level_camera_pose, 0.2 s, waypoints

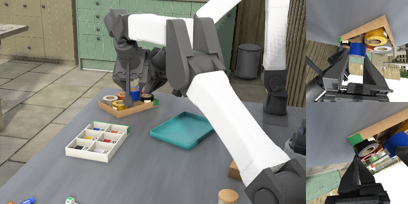R -6 388 1047, -58 76 29, -71 -30 -64, 3. L -49 350 969, 11 70 71, -99 0 16, 44. Camera 414, 1 37 93, 100 -3 0
R499597512442576529429470436003 L488587492511570571401500516044

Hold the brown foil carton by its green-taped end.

R498597512442576529429470436001 L488589492511570571401500515040
